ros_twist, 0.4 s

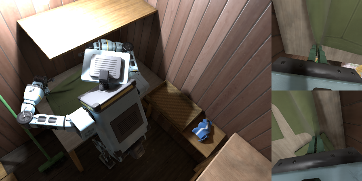R 562 -170 175, 12 -1 -99, 98 -15 12, 5. L 558 272 102, 12 -2 -99, -98 16 -12, 8. Base. Camera -476 450 1446, 36 -46 -81, -69 -72 11

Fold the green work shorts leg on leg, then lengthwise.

right_twist: {linear: {x: -0.116, y: 0.018, z: 0.093}, angular: {x: -0.03, y: -0.16, z: 0.00}}
right_gripper: {position: 0.003}
left_twist: {linear: {x: -0.066, y: 0.010, z: 0.049}, angular: {x: -0.02, y: -0.15, z: 0.00}}
left_gripper: {position: 0.005}
cmd_vel: {linear: {x: 0.000, y: 0.000}, angular: {z: 0.000}}
